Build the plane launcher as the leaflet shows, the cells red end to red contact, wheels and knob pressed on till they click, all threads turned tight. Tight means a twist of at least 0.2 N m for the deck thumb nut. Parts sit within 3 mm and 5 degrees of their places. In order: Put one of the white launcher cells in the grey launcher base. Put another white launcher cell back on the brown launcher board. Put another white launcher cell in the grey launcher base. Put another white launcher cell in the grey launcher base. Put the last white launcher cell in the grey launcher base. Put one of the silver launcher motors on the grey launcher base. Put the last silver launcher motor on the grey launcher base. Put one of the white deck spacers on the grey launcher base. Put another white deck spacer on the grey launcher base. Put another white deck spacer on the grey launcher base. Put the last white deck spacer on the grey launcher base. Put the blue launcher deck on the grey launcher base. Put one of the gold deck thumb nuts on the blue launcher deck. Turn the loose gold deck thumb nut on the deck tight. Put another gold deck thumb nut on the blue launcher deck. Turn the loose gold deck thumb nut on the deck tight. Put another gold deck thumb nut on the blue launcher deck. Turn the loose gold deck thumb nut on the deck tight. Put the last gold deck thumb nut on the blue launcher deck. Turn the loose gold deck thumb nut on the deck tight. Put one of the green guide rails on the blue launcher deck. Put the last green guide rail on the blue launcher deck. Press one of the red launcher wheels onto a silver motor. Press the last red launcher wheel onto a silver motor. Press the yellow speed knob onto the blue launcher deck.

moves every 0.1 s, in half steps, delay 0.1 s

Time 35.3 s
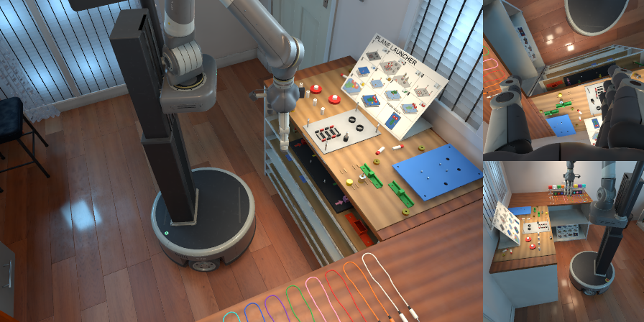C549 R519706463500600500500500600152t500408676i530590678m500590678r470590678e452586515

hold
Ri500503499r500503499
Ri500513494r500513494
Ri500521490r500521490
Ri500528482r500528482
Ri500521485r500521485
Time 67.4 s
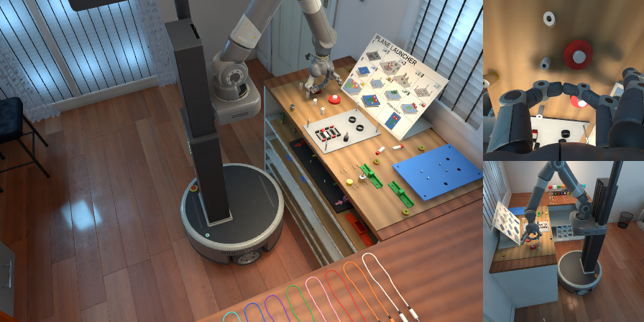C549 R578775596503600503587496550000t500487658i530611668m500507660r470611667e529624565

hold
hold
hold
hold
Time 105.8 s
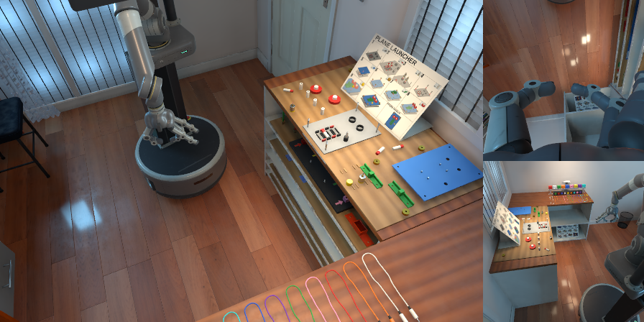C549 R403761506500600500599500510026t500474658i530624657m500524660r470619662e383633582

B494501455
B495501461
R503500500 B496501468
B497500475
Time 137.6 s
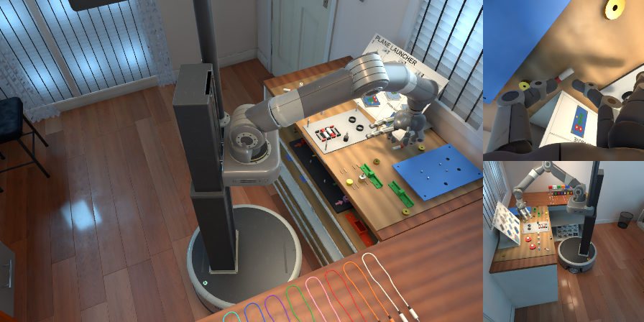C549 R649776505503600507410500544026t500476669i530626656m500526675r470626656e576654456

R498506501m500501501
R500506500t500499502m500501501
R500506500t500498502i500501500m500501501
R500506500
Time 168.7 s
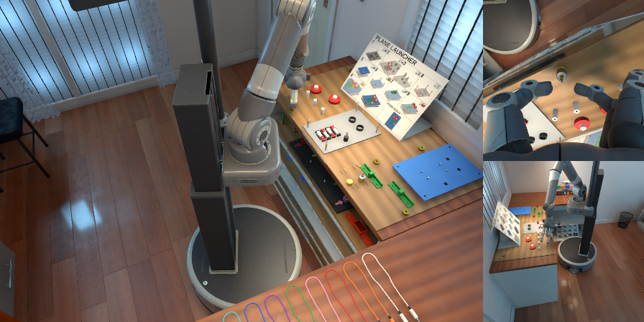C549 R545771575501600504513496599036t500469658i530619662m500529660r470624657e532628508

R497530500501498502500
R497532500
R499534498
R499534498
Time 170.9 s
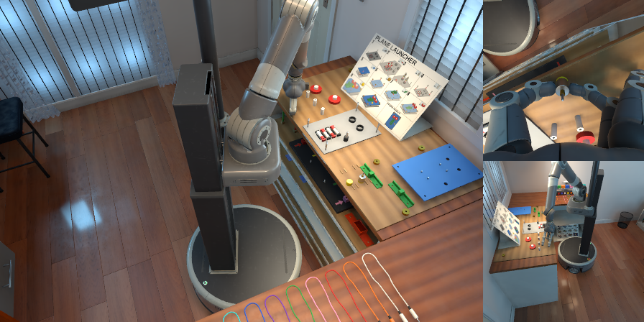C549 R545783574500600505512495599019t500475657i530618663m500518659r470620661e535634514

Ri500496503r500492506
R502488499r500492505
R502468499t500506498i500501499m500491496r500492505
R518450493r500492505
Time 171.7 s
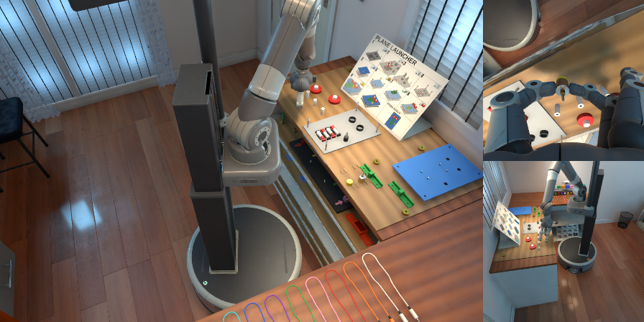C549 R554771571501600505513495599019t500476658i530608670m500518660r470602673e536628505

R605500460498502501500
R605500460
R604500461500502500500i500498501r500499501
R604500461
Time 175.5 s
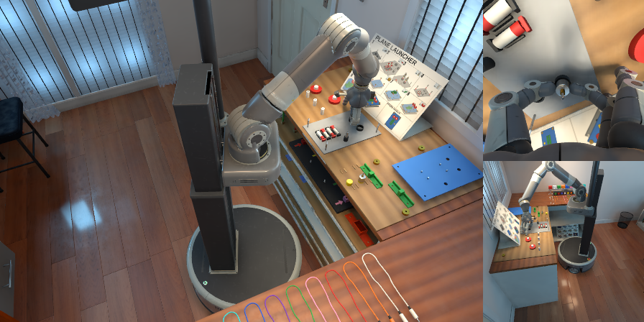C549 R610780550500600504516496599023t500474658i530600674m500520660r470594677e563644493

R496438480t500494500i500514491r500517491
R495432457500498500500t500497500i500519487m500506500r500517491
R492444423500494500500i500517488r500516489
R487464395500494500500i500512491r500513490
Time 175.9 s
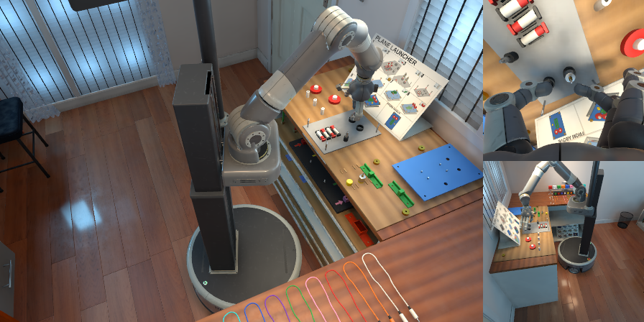C549 R610767543501600504514496599037t500468657i530615665m500529660r470611668e557636487

R485480384501494502500i500507494r500510492
R485490378498494501500r500509493
R485498378498494501500
R484500380498494501500i500503497
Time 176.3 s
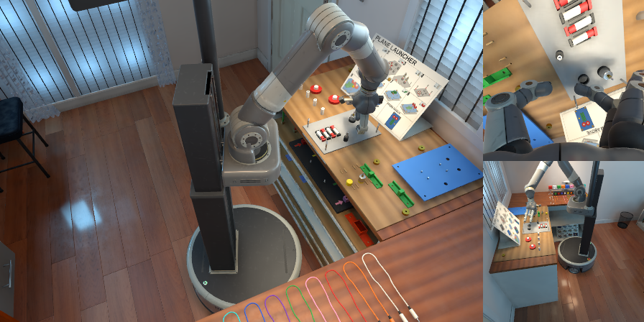C549 R606763517501600504510496599037t500469657i530622660m500529660r470623658e550626472

R485500378498494501500i500504496
R485500378498494501500
R484504380498494501500
R486508383500494500500
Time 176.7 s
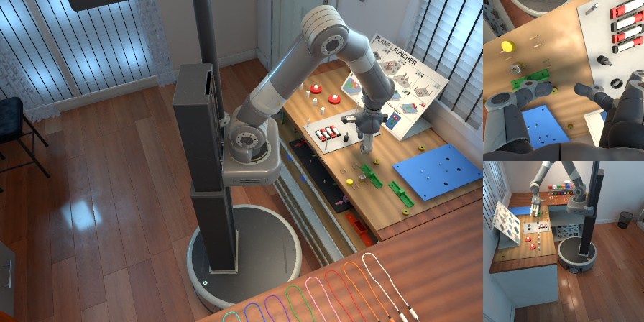C549 R603763490500600504504496600037t500469657i530622660m500529660r470625657e543621459

R489514391500494500500
R489520404498496501500
R494528437498498501500
R498530467
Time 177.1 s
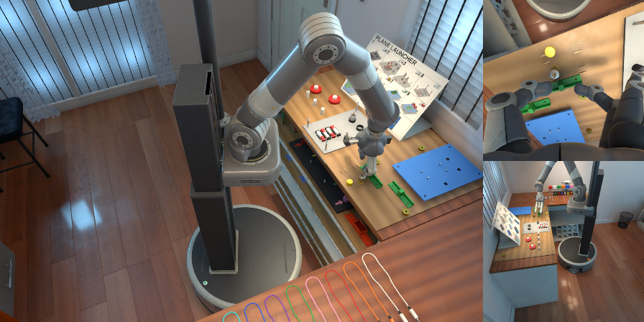C549 R600767467500600505501495600037t500469657i530622660m500529660r470625657e540620449

R502524487
R504512499
R503504503
hold
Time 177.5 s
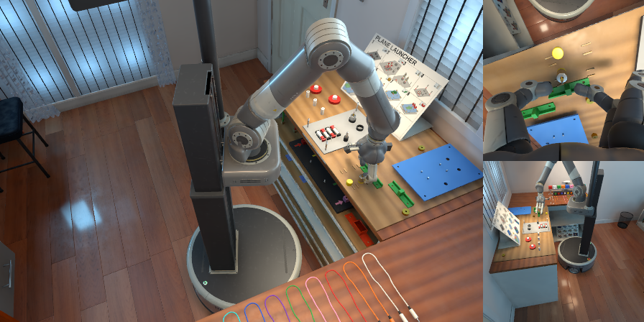C549 R601771465500600505500495600037t500469657i530622660m500529660r470625657e543623446

R500500500
hold
R500502500
R500512500
R500522500500498500500
R502528499
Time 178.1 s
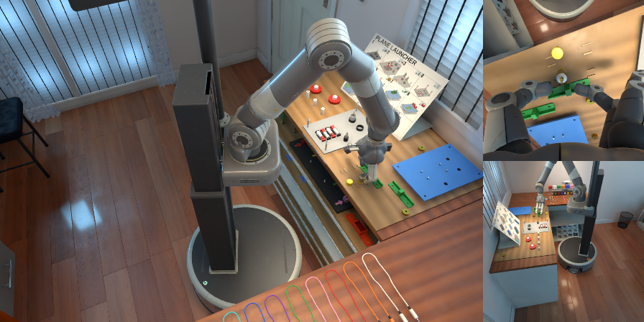C549 R601772465500600504500496600037t500469657i530622660m500529660r470625657e545623447

R502530499
R500534500
R500536500
R500526500
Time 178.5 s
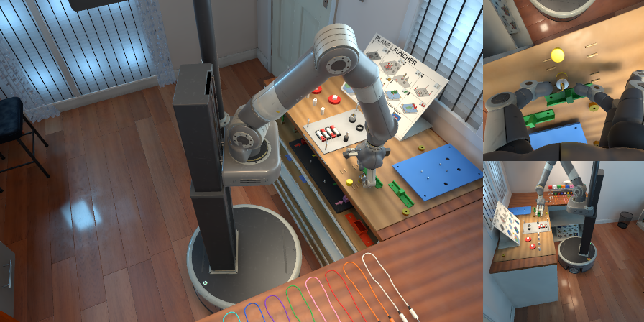C549 R601779465500600504500496600037t500469657i530622660m500529660r470625657e550627446

R500514500
R500506500
hold
hold
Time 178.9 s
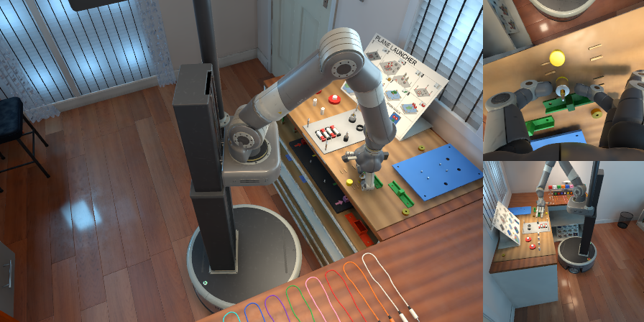C549 R601783465500600504500496600037t500469657i530622660m500529660r470625657e553629446

hold
Rt500505500i500503497m500495500
hold
Rm500495500
Rt500503500m500495500
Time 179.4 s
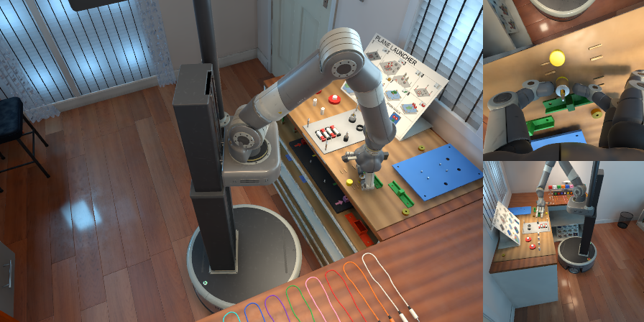C549 R601783465500600504499496600030t500472657i530621660m500525660r470625657e553629446

Rt500502500m500495500
Rt500503500m500495500
Rt500503500m500495500
Rt500504500m500495500
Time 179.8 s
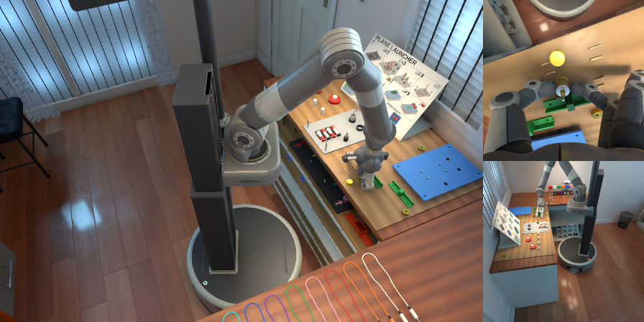C549 R601783465500600504499496600022t500475658i530621660m500520660r470625657e553629446

Rt500500499m500498499
Rt500502498i500501499m500495497r500498502
Rt500504497i500497502m500492495r500493506
Ri500493505m500491495r500491508
Rt500506498i500493505m500491496r500491507
Ri500496503r500492506
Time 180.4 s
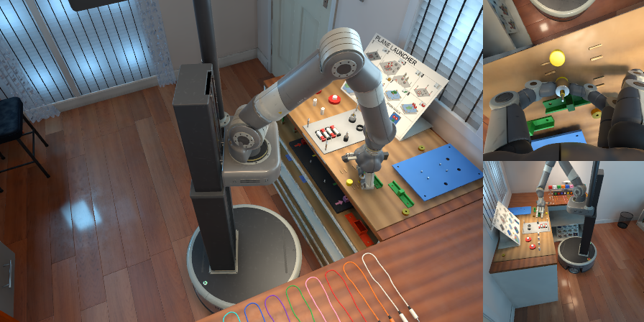C549 R601783465500600504500496600019t500476657i530614666m500518659r470619662e553629446

R500488503i500499501r500493505
R501466507m500491496r500497502
R505448527i500501499
R510444557500504500500
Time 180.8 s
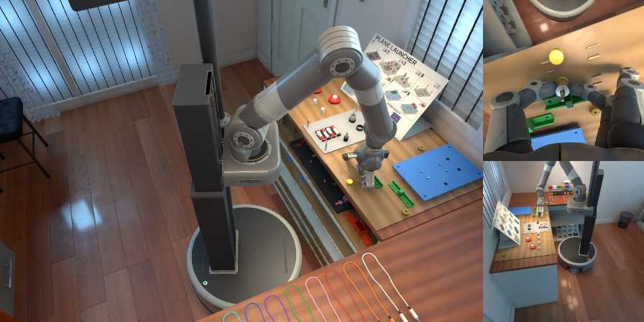C549 R601780465500600504499496600018t500476657i530608670m500518659r470607671e550627447

R516450586500506500500
R520460604500506500500i500497502r500502499
R521472611498508501500i500495503
R522480615500508500500
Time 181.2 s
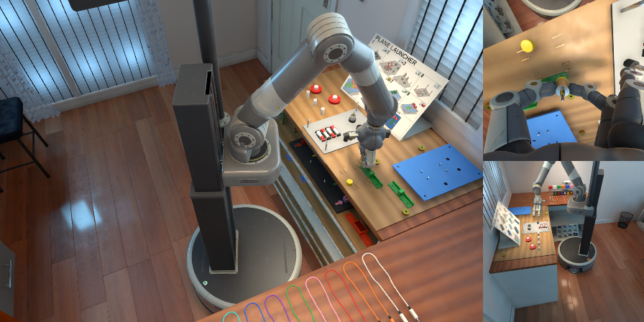C549 R604769483501600504503496600018t500476657i530608670m500518659r470606672e546623455

R522486615500506500500i500498501
R521488614500506500500i500498501
R522492615503508500500
R522498615503508500500
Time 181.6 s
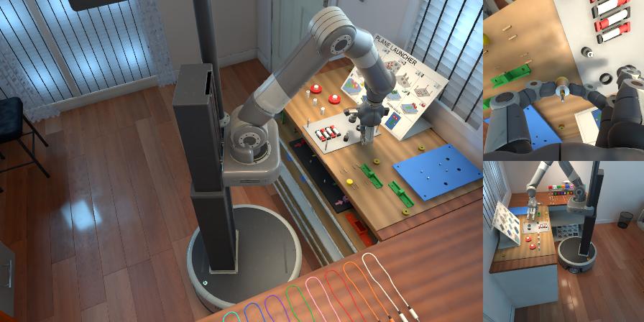C549 R609765508500600503509497600018t500476657i530603673m500518659r470607671e551626468

R522512605502506499500
R518528592502504499500i500498501
R512538563500504500500
R509538529
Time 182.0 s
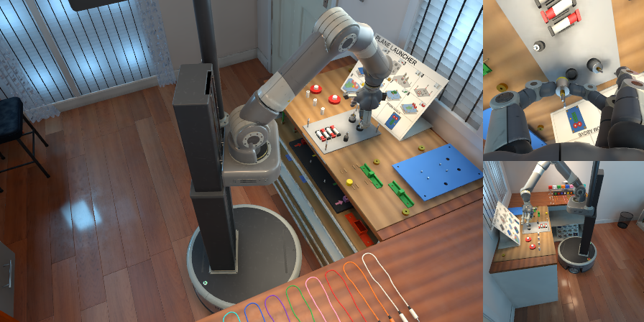C549 R614768532500600504514496599018t500476657i530602673m500518659r470608671e557634480

R507530508
R504518499
R504510499502500499500
R504506499
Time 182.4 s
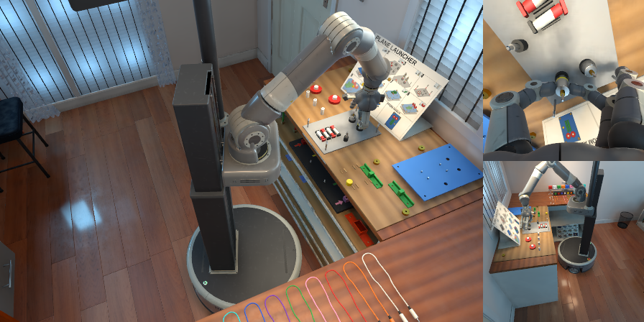C549 R615775536500600503515497599018t500476657i530601674m500518659r470608671e561639485

R503504497
R502502499
hold
R500500500
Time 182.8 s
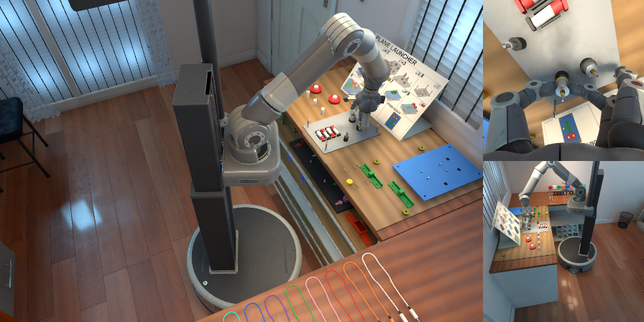C549 R616776536500600504515496599018t500476657i530601674m500518659r470608671e562640484

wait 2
R500510500
R500518500497500500500
R500520500
R500518500i500498501
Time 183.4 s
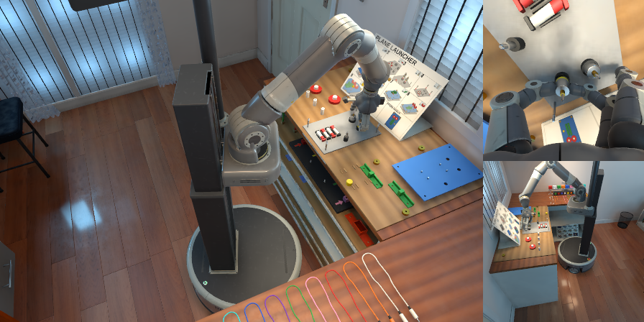C549 R616778536501600503515497599018t500476657i530601674m500518659r470608671e563641486

R500514500
R500508500
hold
hold
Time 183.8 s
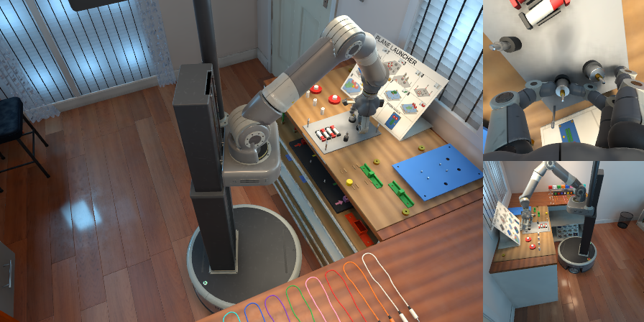C549 R616781536501600503515497599018t500476657i530599675m500518659r470608671e564643487

R500500500
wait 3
Rt500503499m500495498
R500502500t500501500m500499500
R500500500t500498500m500501500
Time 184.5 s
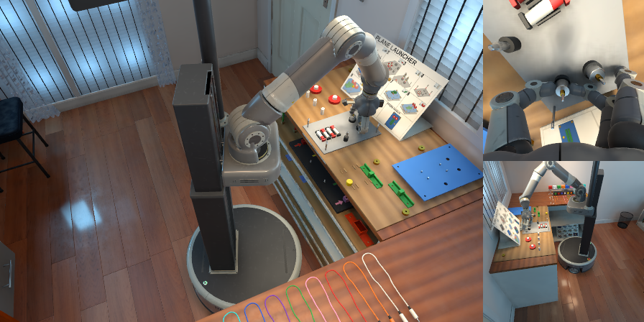C549 R616782536501600503515497599019t500476657i530599675m500518660r470608671e564643487

R499496498t500497500m500503500
R499478498t500496500m500504500
R497456503t500494500i500507496m500508500r500505497
R489440515t500496500i500515491r500508494
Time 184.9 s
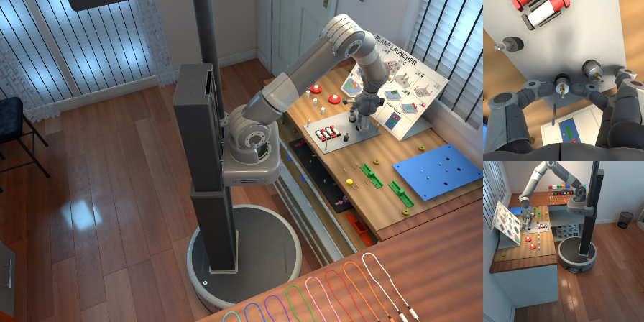C549 R616778536501600503515497599025t500473657i530599675m500521660r470608671e563642486

R478438532500502500500t500498500i500515490r500511491
R460450561500504500500i500513491m500502500r500508494
R440470583500504500500i500510492r500508494
R433488594i500510492
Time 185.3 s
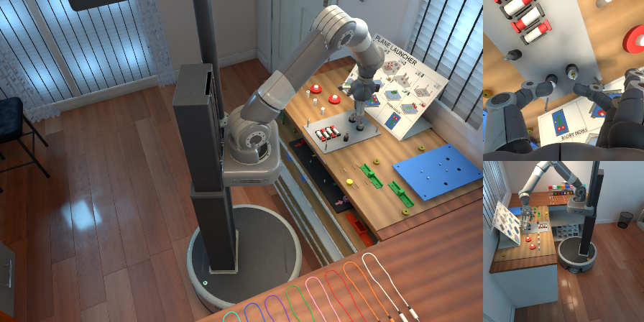C549 R609766546501600503517497598034t500470657i530615665m500527660r470614666e556635487

R432498595500502500500i500507494r500505496
R432506595501504502500i500505496r500505495
R432508595501504502500r500505495
R432510595500504500500r500505496
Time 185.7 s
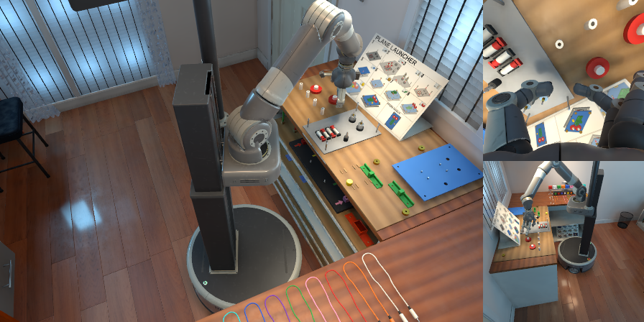C549 R594766568501600503519497598034t500470657i530624658m500527660r470620661e551636499

R432510595502504499500
R432510595
R433508594503502500500r500505496
R432510595503504500500
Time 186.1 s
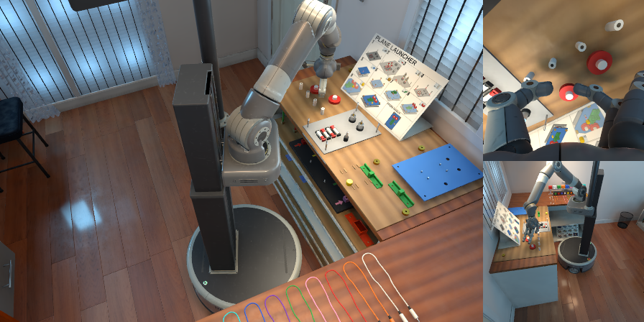C549 R578769589501600503522497598034t500470657i530625657m500527660r470622659e546640513

R432512593r500502498
R439514586502502499500
R447516574502504499500
R465520551
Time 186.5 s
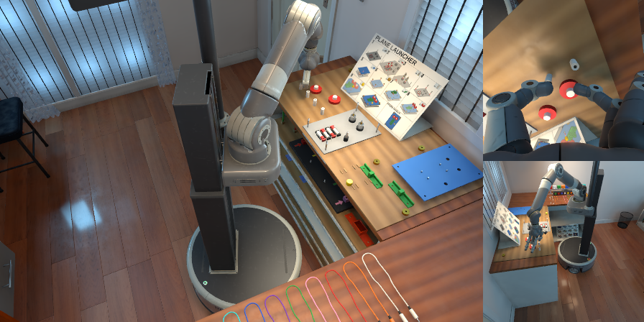C549 R564772609502600504525496597034t500470657i530625657m500527660r470625657e540648526

R481520530
R496516511
R504508502
R504504499501500502500
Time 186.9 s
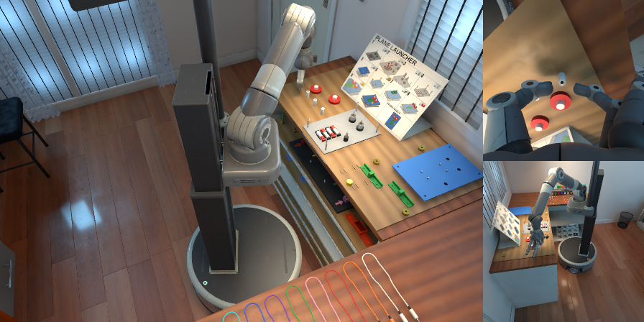C549 R560775615502600504525496597034t500470657i530625657m500527660r470625657e537653532

hold
hold
R499500498
R499502498t500503500m500498500
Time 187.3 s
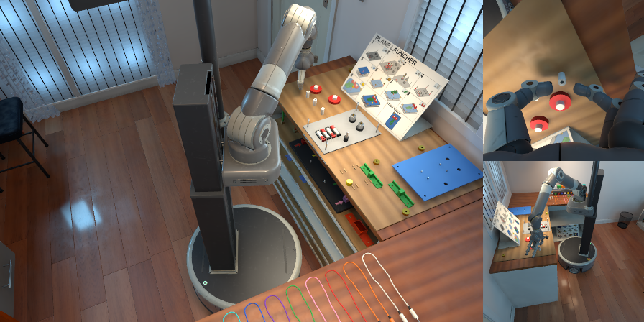C549 R561776615501600504525496597034t500470657i530625657m500527660r470625657e538654532

R499512498t500504499i500499501m500494498r500498502
R499524498t500502500i500500499m500498500r500500499
R499528498t500504499i500498501m500493497r500497502
R500522500t500500501i500500499m500501501r500501499
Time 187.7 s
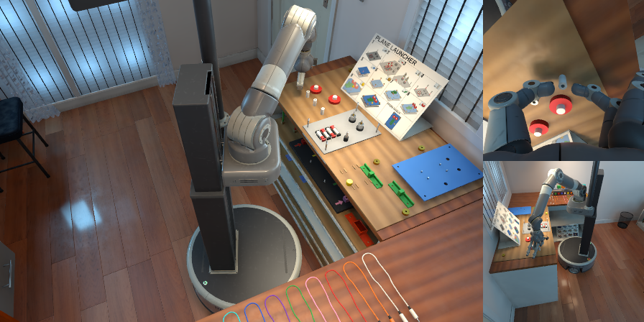C549 R560780615501600504525496597028t500473657i530623658m500524659r470623658e538655533

R500514500
R500508500i500503497
Ri500503497
Ri500506495
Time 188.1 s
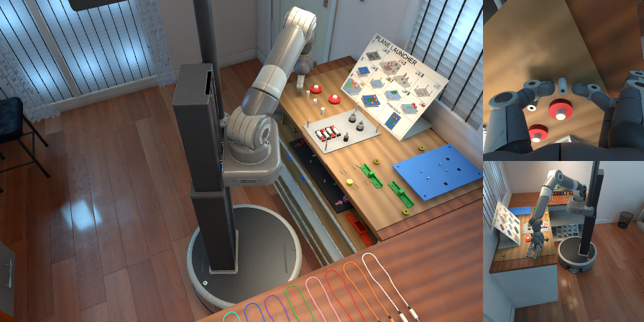C549 R560783615501600504525496597028t500473658i530618662m500524660r470625657e539657534

hold
hold
Rt500505500m500495500
hold
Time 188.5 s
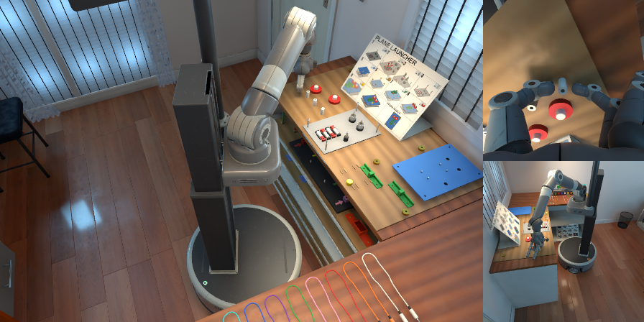C549 R560782615501600504525496597028t500473658i530624658m500524660r470625657e539657534

Rt500505500m500495500
Rt500504500m500495500
Rt500503500m500495500
Rt500503500m500495500
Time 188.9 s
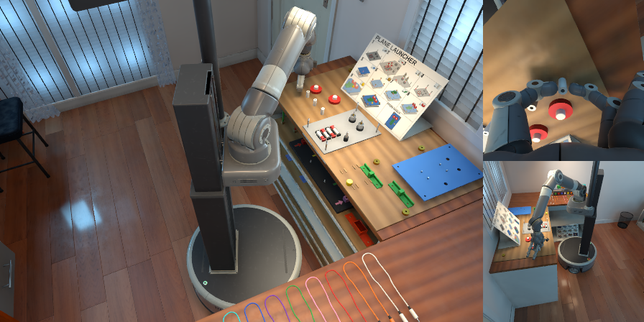C549 R560782615501600504525496597017t500478658i530625657m500518660r470625657e539657534

Rt500503500m500495500
Rt500499500m500499500
Rt500501498i500499501m500497498r500498502
Rt500503497i500495504m500495496r500493506
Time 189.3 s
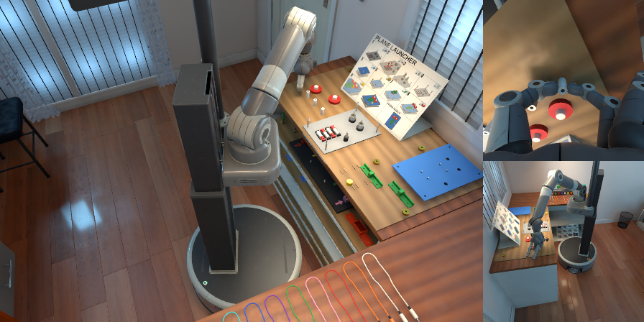C549 R560782615501600504525496597013t500479659i530625657m500515661r470625657e539657534

Rt500504497i500491508m500493496
Rm500494497r500493506
Rt500504499i500492506m500493498r500492506
Ri500492506r500492506
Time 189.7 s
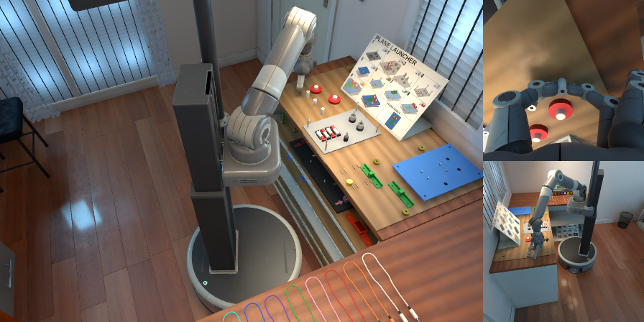C549 R560782615501600504525496597011t500480657i530617664m500514659r470618663e539657534

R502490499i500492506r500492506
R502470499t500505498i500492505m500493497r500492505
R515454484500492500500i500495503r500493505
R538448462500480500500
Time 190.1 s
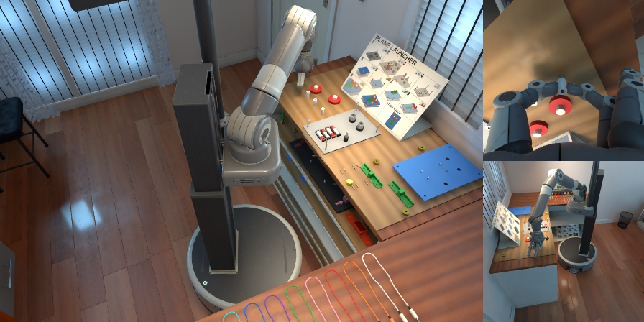C549 R561778615501600504524495597010t500480657i530607671m500514660r470608670e538655533

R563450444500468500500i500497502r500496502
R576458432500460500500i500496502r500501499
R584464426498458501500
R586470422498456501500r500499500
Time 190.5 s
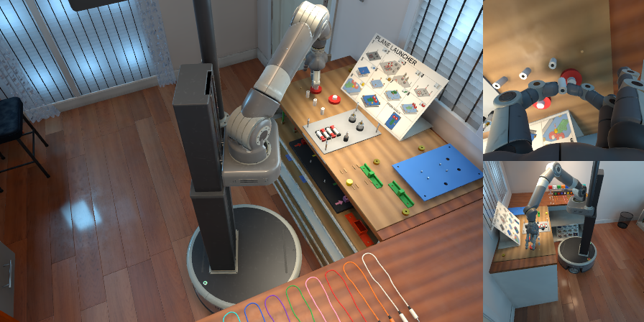C549 R575768602500600505498495600010t500480657i530603673m500514660r470605672e545647521

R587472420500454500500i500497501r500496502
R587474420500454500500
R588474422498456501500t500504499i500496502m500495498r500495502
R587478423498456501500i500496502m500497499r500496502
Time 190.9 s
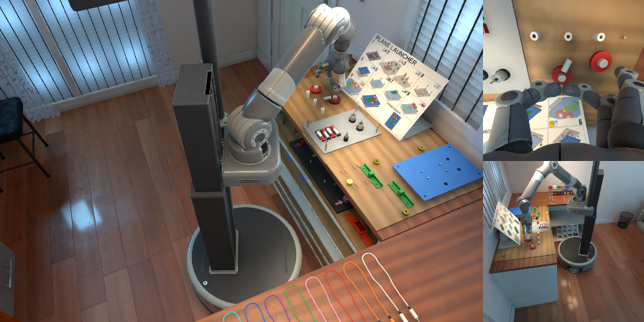C549 R595762584499600505464495593000t500484656i530599674m500508657r470602673e554643507

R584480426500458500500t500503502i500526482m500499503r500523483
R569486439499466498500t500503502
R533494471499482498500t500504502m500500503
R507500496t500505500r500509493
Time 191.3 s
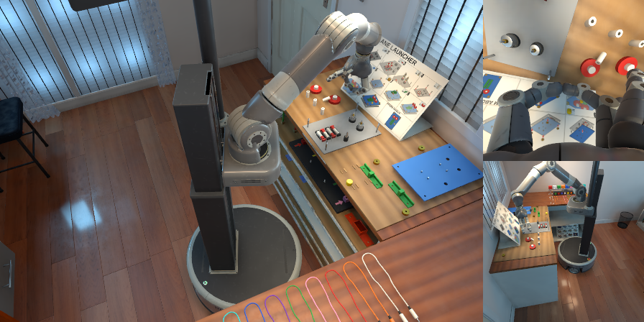C549 R611758569497600504439495579000t500486658i530620661m500507660r470619661e561644495

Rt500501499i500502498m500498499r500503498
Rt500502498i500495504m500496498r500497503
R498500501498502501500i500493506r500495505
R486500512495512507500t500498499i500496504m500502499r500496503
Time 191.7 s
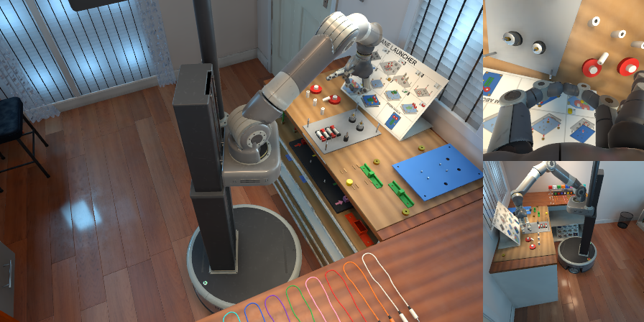C549 R611758569497600504439496579000t500487658i530622659m500507660r470623658e562644495

R473502523492524515500t500490501i500502499m500512500r500501499
R457518536488536523500t500485500i500505496m500518500r500504497
R446536544486544530500t500486501i500504496m500516500
R441548548487550534500m500510500
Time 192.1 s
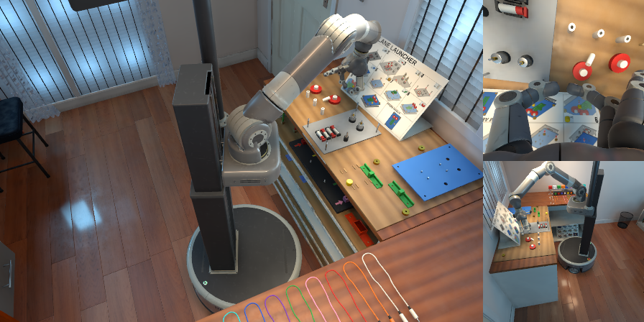C549 R604761575484599499458494591017t500478658i530623659m500519660r470624658e563649501

R442550547489550536500t500496500i500502498
R447550540495546534500t500498499i500504496
R456550535499540530500r500502498
R471542522501526520500
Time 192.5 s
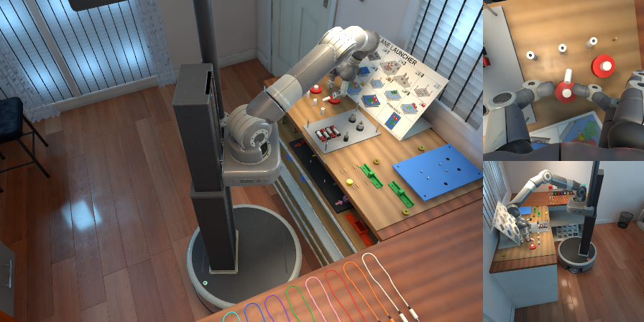C549 R591772586459591502495495600030t500472658i530622660m500526660r470623659e567665510

R485532510501514510500
R493520504r500503497
R498510501
R502504499
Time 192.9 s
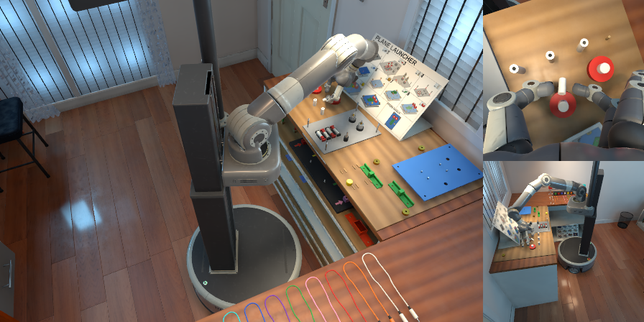C549 R587778588453588506505496600031t500472657i530622660m500526660r470623659e570672512

hold
hold
hold
R500510500501502502500
